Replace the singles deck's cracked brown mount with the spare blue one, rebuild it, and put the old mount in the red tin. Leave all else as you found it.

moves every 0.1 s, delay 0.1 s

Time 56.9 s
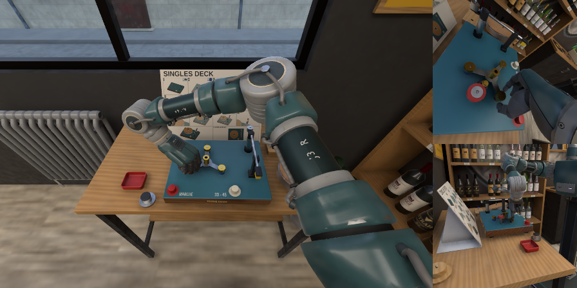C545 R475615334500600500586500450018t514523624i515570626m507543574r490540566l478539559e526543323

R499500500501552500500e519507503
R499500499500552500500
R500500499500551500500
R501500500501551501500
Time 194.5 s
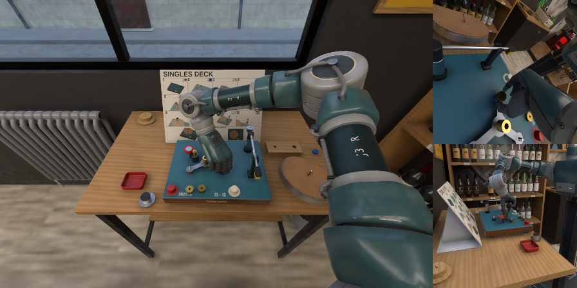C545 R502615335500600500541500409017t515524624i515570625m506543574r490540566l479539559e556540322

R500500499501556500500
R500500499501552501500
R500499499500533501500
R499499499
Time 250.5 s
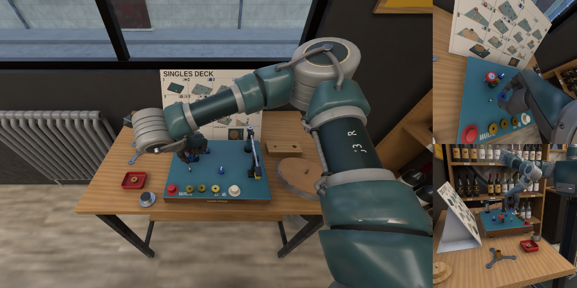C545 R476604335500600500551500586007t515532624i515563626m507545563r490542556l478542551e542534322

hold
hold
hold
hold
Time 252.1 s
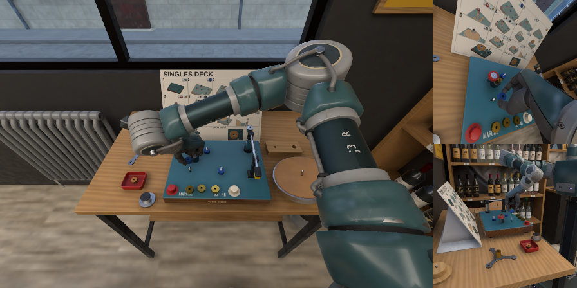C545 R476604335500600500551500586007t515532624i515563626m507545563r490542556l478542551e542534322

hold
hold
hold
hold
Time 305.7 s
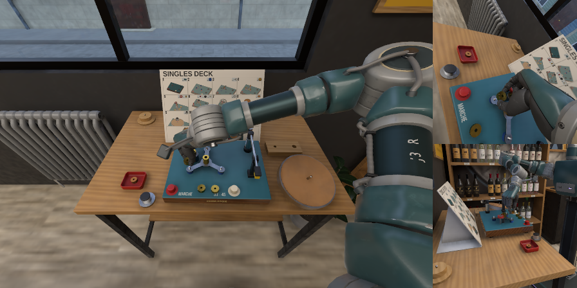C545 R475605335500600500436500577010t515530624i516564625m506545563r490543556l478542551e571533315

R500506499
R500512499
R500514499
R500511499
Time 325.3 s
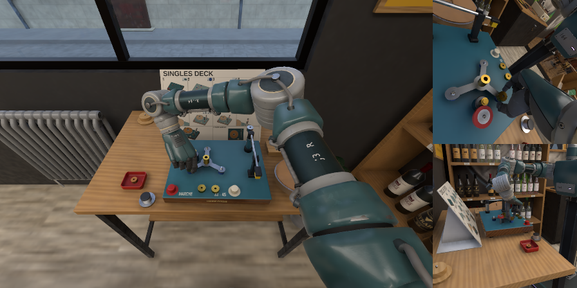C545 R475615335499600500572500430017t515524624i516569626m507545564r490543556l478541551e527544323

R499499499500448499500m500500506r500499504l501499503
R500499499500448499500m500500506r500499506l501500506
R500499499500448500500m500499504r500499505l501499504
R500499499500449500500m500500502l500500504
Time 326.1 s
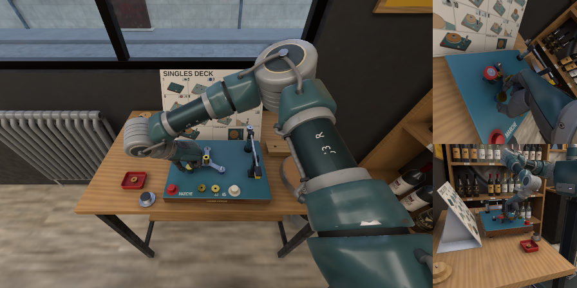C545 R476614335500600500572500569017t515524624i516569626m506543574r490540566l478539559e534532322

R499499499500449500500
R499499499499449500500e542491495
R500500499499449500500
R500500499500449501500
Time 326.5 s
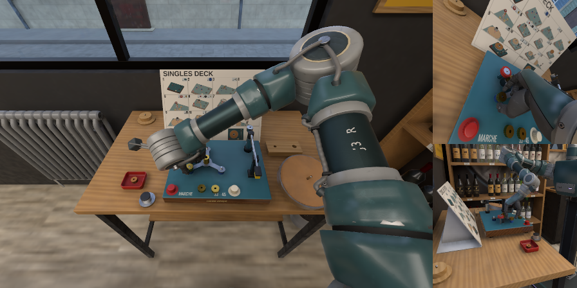C545 R476614335501600500504500600017t515524624i516569626m506543574r490540566l478539560e550528320

R500500499500458501500
R500499500500478501500
hold
R498500499500500500500
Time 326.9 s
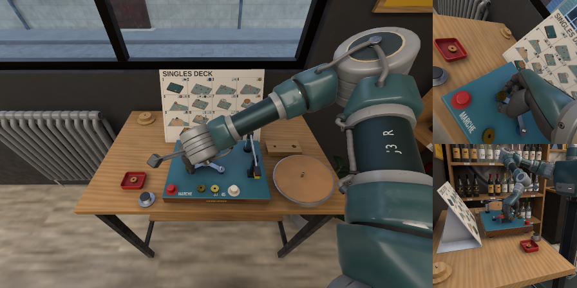C545 R475614335500600500457500590017t515524624i516569626m506543574r490540566l478539560e561529318

R499500499
Rt500501500i499498499
Rt500504500i499494499
Ri500495500
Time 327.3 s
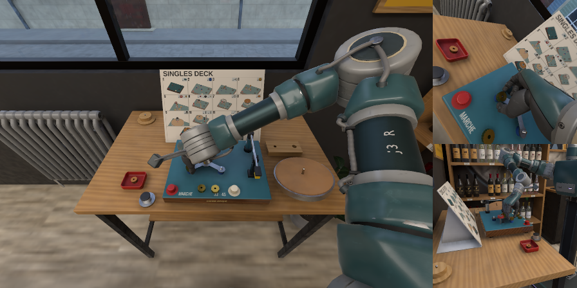C545 R476614335500600500457500590016t515524624i515568625m507543574r490540566l478539560e561529318

Rt500504500i500496500
Rt500504500i500501500
Ri501495499
Rt501506498i501492498m500500497r500500497l501500497
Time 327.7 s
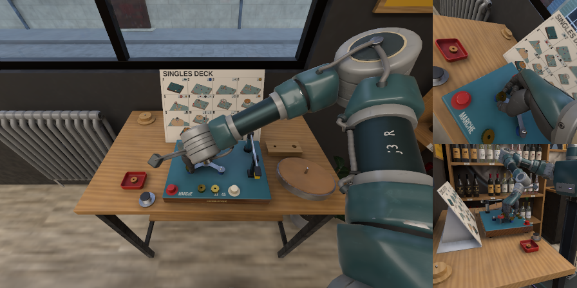C545 R476614335500600500457500591012t515528624i515566625m507543574r490540566l478539560e561529318

Rt501504498i501493498
R499500499500501500500t501506498i501492498m500500497r500500497
R499500498500515500500m500500497r500500497l500500498e486498503
R499499498500536500500m500500497l500500498
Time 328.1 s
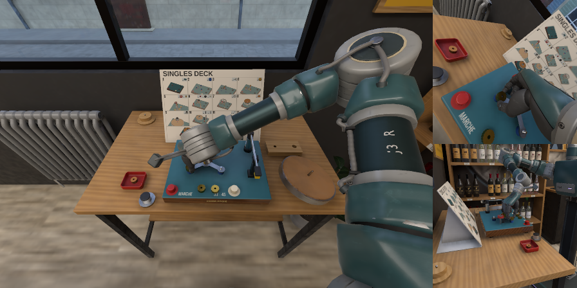C545 R476614335500600500460500592011t515528624i515564625m507544571r490540563l479539557e559529318

R499499498500549500500t501508499i501492498m500500497r500500497l500500498
R499499499501553500500t501509498i501490498m500500497r500500497l501501498e453504508
R499499499501554499500t502511497i501489497m500500497l501501498
R499499499500554499500t503513497i501488497m500500497r500501498l500501498
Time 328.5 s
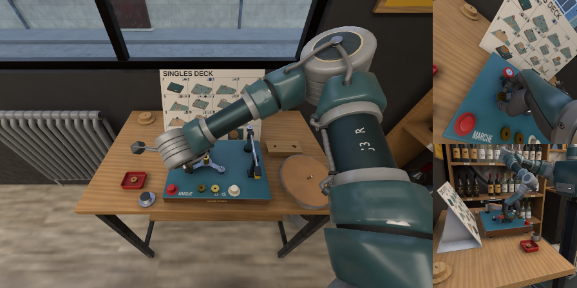C545 R476615335499600500529500596010t514528624i515563625m507544567r490540559l479540554e540530321

R499500498500554499500t504515496i502487496m500500497r500501498e464513503
R499499499501554499500m500501498l500501498
R498499499501554499500m500501498r499501499
R498500499500553500500l500501499
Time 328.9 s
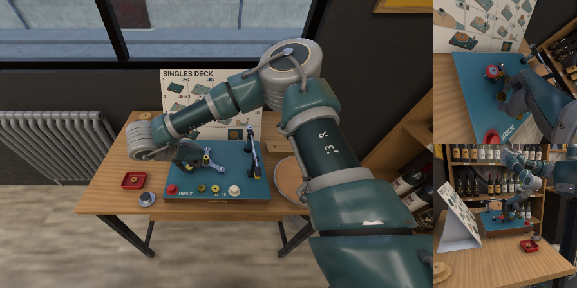C545 R476615335500600500588500547010t514528624i515563625m507544564r490541557l479541552e528537323

R498500499500553500500r500501499
R499499500501554500500e494513501
R499499500501554500500
R499500500500554500500
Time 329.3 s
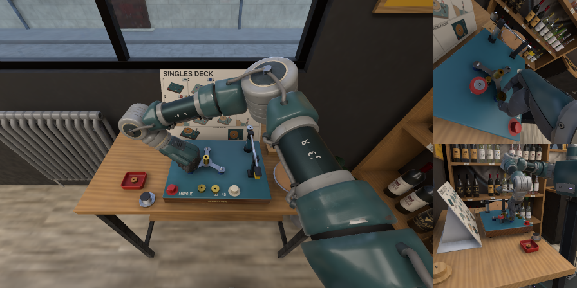C545 R476614335500600500596500471010t514529624i515564625m507545563r490542556l478542551e525543323

R499500500500554501500
R500500500501554501500
R500500500501553501500
R500500500500553501500e532503502
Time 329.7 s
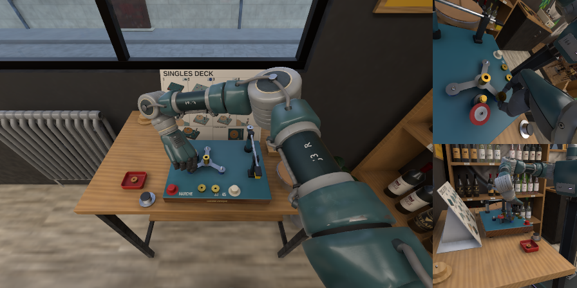C545 R475614335500600501548500412010t514529624i515564625m507545563r490542556l478542551e533547325

R500500500500554500500
R500500500500554500500
R501500500500539501500
R501500500500517501500
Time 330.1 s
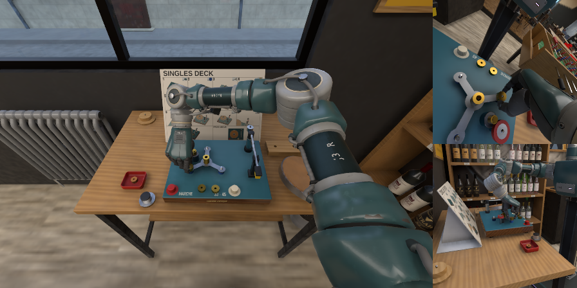C545 R475614335501600500475500403010t514529624i515564625m507545563r490542556l478542551e548546324

hold
Rt505513497r499501500
hold
Rt504511497i502488496
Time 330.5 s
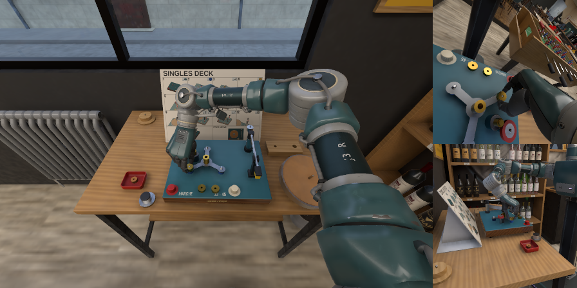C545 R475614335500600500468500405010t515529624i515564625m507545563r490543556l478542551e549547324

R500500499501497500500t501505499i501495499
R500500499501491500500t499500500i500501500r501499500
R500500499500476500500t499499500i500501500
R500500499500459500500t500498500i500501500
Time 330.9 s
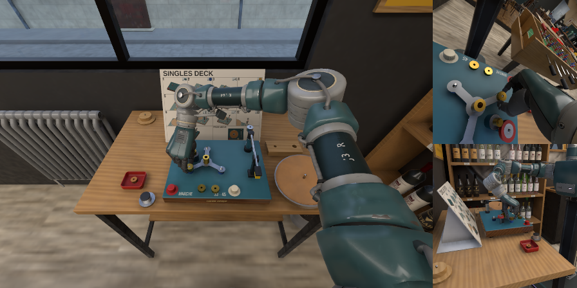C545 R475614335500600500477500403012t514528624i515566626m507545563r490542556l478542551e545547324

R499500498500450499500t500497500i500501500
R499499498500448499500t500496500i500503500e461497499
R499499498500448499500t500498500
R500498499500448499500t500499500m500499504r499500503l500499503
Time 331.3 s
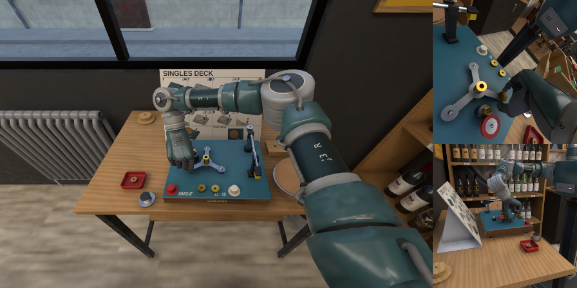C545 R475614335499600500547500412016t514525624i515568626m507545563r491542556l478542551e530546324

R500499499500448499500m500498507r500499504
R499499499500448500500t501499500m500498507r500499507l501498506
R499499498500448500500m499500506l500499503e493486497
R500499498500448499500m499500502r500499504l500500503
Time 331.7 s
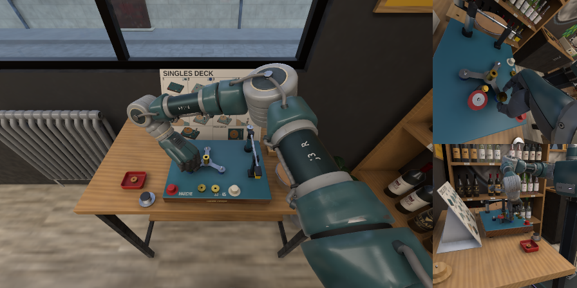C545 R475614335499600500595501469017t515524624i515570626m507542570r490541562l479540556e525542323

R500499499500448499500m500500502r500500502l500500502
R500499499500449500500m500500502r500500502
R500499499500449500500
R500499499500449500500m500501502l500500501
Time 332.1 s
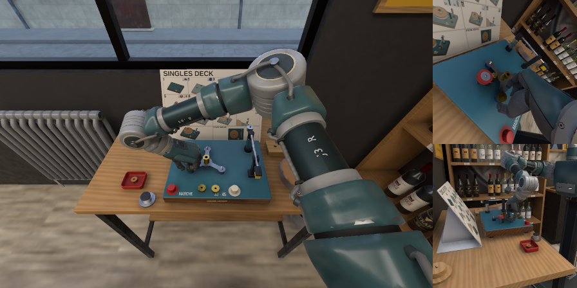C545 R476614335499600500590500544017t515524624i515570626m506542573r490540565l478540558e530535322

R500500499500449499500e525483497
R500500499500448499500l500499501
R499499499500448500500l501499501
R499499499499449500500
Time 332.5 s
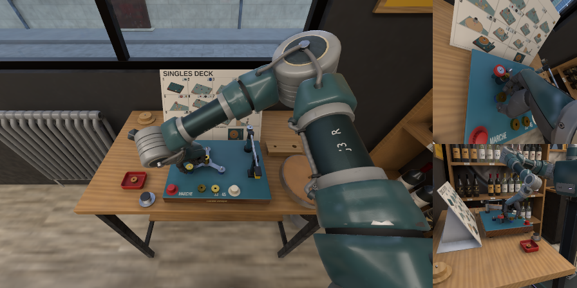C545 R476615335500600500534500594017t515524624i515570626m506543574r490540566l478539559e543530321

R500500499499449500500
R500500499500450501500
R500500499500466501500
R499499499500486501500
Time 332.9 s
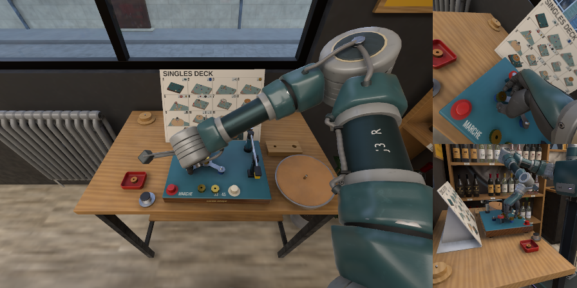C545 R476615335500600500463500593018t515524624i515570626m506543574r490540566l479539560e560530318

hold
R499500500
hold
Rt500502501i500496500
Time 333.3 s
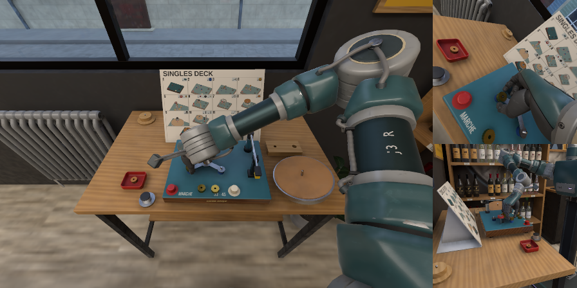C545 R475615335500600500457500590018t515524624i515570626m506543574r490540566l479539560e562530318

Rt500504501i500494500
Rt500505500i500494500
Rt500503499i500497499
R499499499500504500500t500507498i501493498m500500499r500500499l500500499
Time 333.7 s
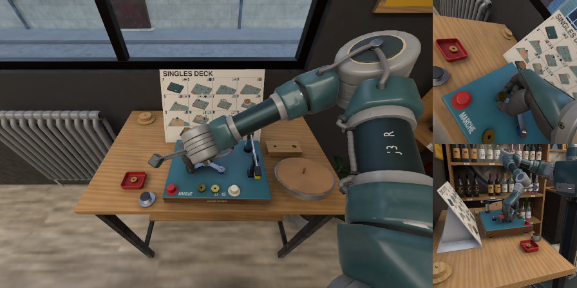C545 R476615335500600500458500591012t515527625i515565626m506543574r490540566l479539560e561530318

R499499499500522500500t501512497i502488497m500500497r500500497l500500497e481498505
R499499498500541499500t501515496i502485496
R498499498500551499500m500500497r500500497l501500497e452500509
R499499498501553499500t502515496m500500497r499500497l501501497
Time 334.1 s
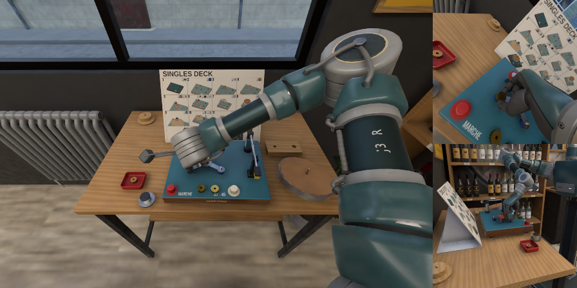C545 R475615335500600499496501600009t514529624i515564625m507543571r491540563l479539557e548530321

R499499499501553499500t503515496m500500497
R499499499501553500500t503514496m500500497r500500497l500500498
R499499499501554500500i502487496m500500497r500501497l500500498
R499499499500554499500t504512497i502489497m500500497l500500498e471513501
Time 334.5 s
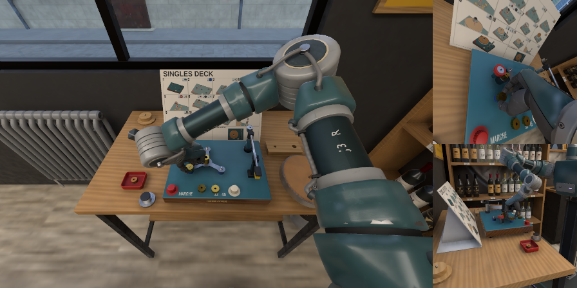C545 R476615335499600500568500574009t513529624i515563625m507544568r490540560l479540554e532535323

R499499499500554499500m500500497r500501498l500501498
R499499499500553500500t504511497i501490497m500500497r500501498
R499499499500553500500m500501498l500501499e489514501
R499500499500554500500t503510498i501490497r499501499l500501499e490504499
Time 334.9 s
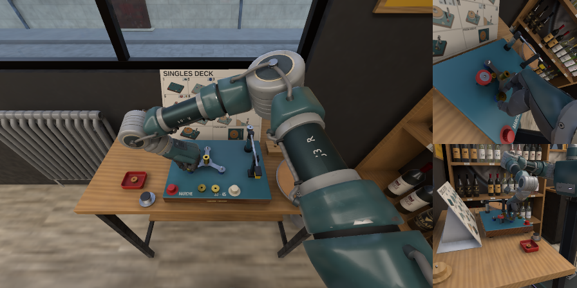C545 R476615335500600500600500505010t514529624i515564626m507544564r490542557l479541552e525540323

R499499500501554500500m500501499r499501499
R499499500501554500500t503511497i502489497
R499500500500554501500r500501499
R499500500500553501500
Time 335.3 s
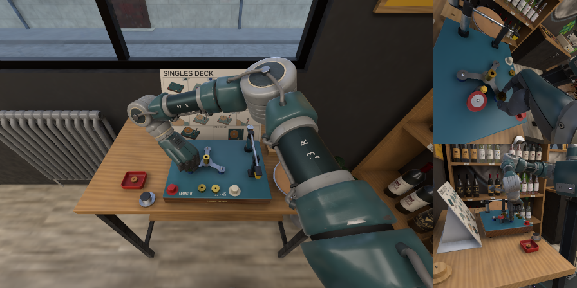C545 R475614335500600500574500432010t515529624i515564626m507545563r490542556l478541551e527543324

R500500500501553501500e528503503
R500500500501554500500
R500500500500554500500t502512497i501487496e543506500
R500500500500551501500
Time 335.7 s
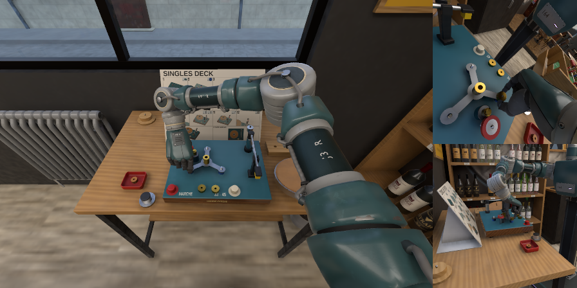C545 R475615335501600500505500400010t515529624i515564626m507545563r490543556l478541551e541545324

R501500500500533501500t502513497i502487496
hold
Rt504513497i502486496
Ri502487496
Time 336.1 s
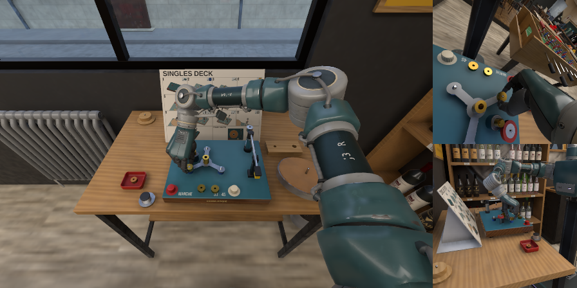C545 R475614335501600500467500405010t514529624i515564625m507545562r490543556l478541551e548545324

R500500499t503512497
Rt503511497i502488497
R500500499500498500500t501506499i501494499
R500500499500494500500t500501500i500499500
